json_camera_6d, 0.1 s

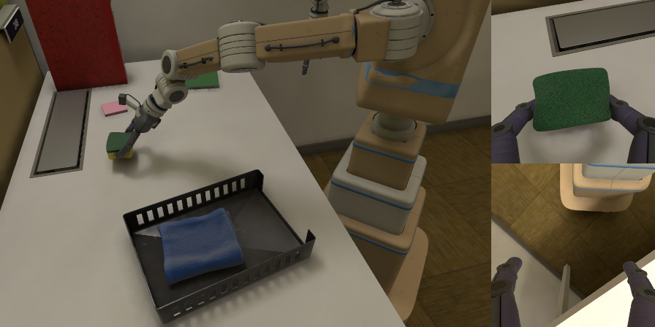R 238 -357 1302, 0 77 64, -50 55 -67, 126, tips 0 -74 146, 0 74 147. L -344 -54 1035, -67 59 45, -6 -64 77, 71, tips 0 45 146, 0 -43 147. Camera 672, 0 -77 -64
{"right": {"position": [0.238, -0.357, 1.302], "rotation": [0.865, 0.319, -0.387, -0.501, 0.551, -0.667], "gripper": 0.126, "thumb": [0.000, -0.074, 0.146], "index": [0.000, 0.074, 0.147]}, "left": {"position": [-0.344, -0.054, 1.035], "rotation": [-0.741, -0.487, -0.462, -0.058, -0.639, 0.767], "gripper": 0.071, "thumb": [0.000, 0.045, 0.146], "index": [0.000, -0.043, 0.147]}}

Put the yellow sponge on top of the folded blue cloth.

{"right": {"position": [0.238, -0.357, 1.302], "rotation": [0.865, 0.320, -0.386, -0.502, 0.551, -0.667], "gripper": 0.126, "thumb": [0.000, -0.074, 0.146], "index": [0.000, 0.074, 0.147]}, "left": {"position": [-0.318, -0.071, 0.993], "rotation": [-0.741, -0.478, -0.472, -0.075, -0.639, 0.766], "gripper": 0.057, "thumb": [0.000, 0.040, 0.146], "index": [0.000, -0.038, 0.147]}}
